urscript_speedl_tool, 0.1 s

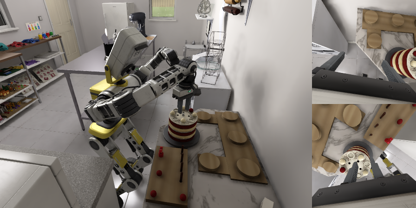R 129 446 664, 0 100 0, -81 0 -58, 36. L 194 478 1000, 47 87 -16, -32 0 -95, 110. Base. Camera 676, 0 53 85, 100 0 0

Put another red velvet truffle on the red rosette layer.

speedl(in_tool([0.085, 0.184, 0.123, 0.00, 0.00, 0.00]), a=5) # right
rq_move(171) # right
speedl(in_tool([0.000, 0.000, 0.000, 0.00, 0.00, 0.00]), a=5) # left
rq_move(0) # left
set_base([0.000, 0.000, 0.00])
